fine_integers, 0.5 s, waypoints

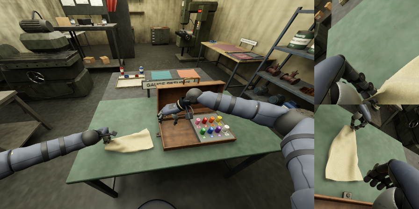R 514 -59 203, 0 0 -100, 21 98 0, 62, tips 15 8 124, 21 85 126, 4 85 125, -13 85 122, -28 88 109. L 492 321 53, 0 0 -100, -97 -22 0, 2, tips 16 -27 124, 23 -44 124, 6 -45 125, -10 -43 56, -22 -42 51. Base. Head 0 42. Camera 134 1 683, 74 0 -67, 0 -100 0
51364,-5927,20276,3318,31204,16,6160,1495,841,12432,2090,8526,12564,356,8476,12546,-1279,8528,12199,-2769,8781,10942,49224,32105,5268,-24580,19559,8,216,1628,-2738,12370,2305,-4412,12357,585,-4496,12475,-1006,-4298,5602,-2170,-4165,5106,0,0,0,27,7327

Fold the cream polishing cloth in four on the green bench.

52359,-3924,18776,4816,31009,20,4408,1495,1891,12432,2090,7576,12564,356,7476,12546,-1279,7578,12199,-2769,7830,10942,51022,32710,5668,-23962,19582,-547,0,1643,-3747,12111,2166,-4071,12210,593,-4062,12249,-1013,-4264,5597,-2124,-4142,5126,1,1,1,52,7329
